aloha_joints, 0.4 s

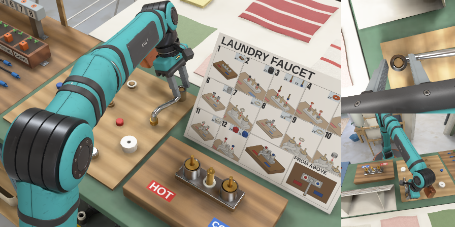R joints -10 17 87 -19 83 -68, 806 61 51, -5 -34 -94, -99 13 0, 40. Camera 4 -327 873, 61 32 -72, 47 -88 0
[-0.179, 0.303, 1.512, -0.334, 1.441, -1.194, 0.36]

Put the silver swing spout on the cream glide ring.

[-0.179, 0.303, 1.503, -0.333, 1.453, -1.189, 0.16]
